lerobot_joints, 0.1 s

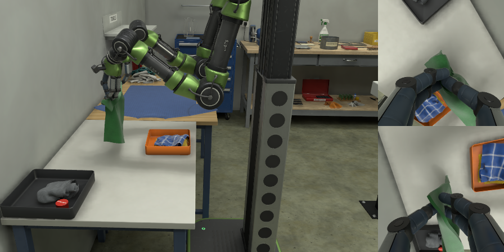R joints -26 12 116 -20 -86 -156, 542 -43 305, 9 2 -100, -99 7 -9, 0, tips 0 -7 146, 12 5 147, -12 6 148. L joints -1 7 121 29 -88 142, 543 160 299, 15 -3 -99, 68 -72 13, 0, tips 0 9 142, 12 4 143, -12 -3 147. Torso joints 760. Base. Camera 240 1437 686, 0 -93 -37, -100 0 1
{"right_j1.pos": -26.0, "right_j2.pos": 11.9, "right_j3.pos": 115.7, "right_j4.pos": -20.0, "right_j5.pos": -86.0, "right_j6.pos": -155.8, "right_grip.pos": 0, "right_thumb_x.pos": 0.0, "right_thumb_y.pos": -7.3, "right_thumb_z.pos": 145.7, "right_index_x.pos": 11.5, "right_index_y.pos": 5.0, "right_index_z.pos": 146.9, "right_middle_x.pos": -11.5, "right_middle_y.pos": 5.6, "right_middle_z.pos": 147.6, "left_j1.pos": -0.6, "left_j2.pos": 6.8, "left_j3.pos": 120.6, "left_j4.pos": 28.5, "left_j5.pos": -87.8, "left_j6.pos": 141.8, "left_grip.pos": 0, "left_thumb_x.pos": 0.0, "left_thumb_y.pos": 9.0, "left_thumb_z.pos": 141.8, "left_index_x.pos": 11.5, "left_index_y.pos": 3.5, "left_index_z.pos": 142.7, "left_middle_x.pos": -11.5, "left_middle_y.pos": -3.4, "left_middle_z.pos": 147.0, "t1.pos": 759.9, "forward.pos": 0.0, "left.pos": 0.0, "turn_left.pos": 0.0}

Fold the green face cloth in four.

{"right_j1.pos": -27.9, "right_j2.pos": 11.0, "right_j3.pos": 116.8, "right_j4.pos": -21.8, "right_j5.pos": -85.5, "right_j6.pos": -154.3, "right_grip.pos": 0, "right_thumb_x.pos": 0.0, "right_thumb_y.pos": 15.0, "right_thumb_z.pos": 133.2, "right_index_x.pos": 11.5, "right_index_y.pos": -11.5, "right_index_z.pos": 138.3, "right_middle_x.pos": -11.5, "right_middle_y.pos": -12.9, "right_middle_z.pos": 138.0, "left_j1.pos": 0.7, "left_j2.pos": 4.8, "left_j3.pos": 123.2, "left_j4.pos": 27.2, "left_j5.pos": -86.3, "left_j6.pos": 143.8, "left_grip.pos": 0, "left_thumb_x.pos": 0.0, "left_thumb_y.pos": -3.2, "left_thumb_z.pos": 136.3, "left_index_x.pos": 11.5, "left_index_y.pos": 10.8, "left_index_z.pos": 138.5, "left_middle_x.pos": -11.5, "left_middle_y.pos": 13.4, "left_middle_z.pos": 138.1, "t1.pos": 759.9, "forward.pos": -0.1, "left.pos": 0.0, "turn_left.pos": 0.0}
